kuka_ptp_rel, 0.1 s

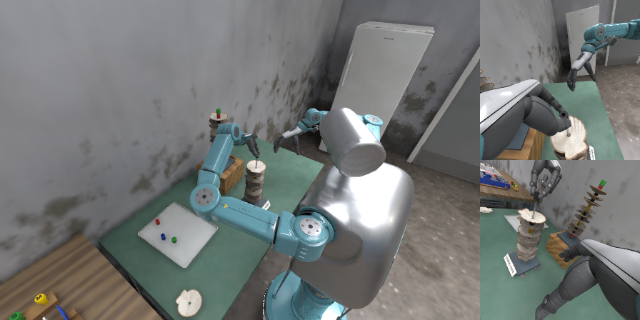R joints 109 81 -92 122 106 -56 11, 431 -254 267, -17 25 -95, 83 55 0, 96, tips 15 -13 123, 24 106 124, 7 106 125. L joints 99 25 -68 92 107 -67 20, 466 -34 351, -41 -29 -86, -56 83 -2, 4, tips 15 -33 124, 16 -59 126, 7 -44 63. Torso joints 249. Base. Camera 5 625 930, 51 -60 -61, -74 -67 4

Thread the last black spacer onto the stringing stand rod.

L: PTP_REL {A1 -0.57, A2 0.21, A3 -0.16, A4 0.35, A5 -0.36, A6 0.36, A7 -0.16}
L: GRIP(0.0)
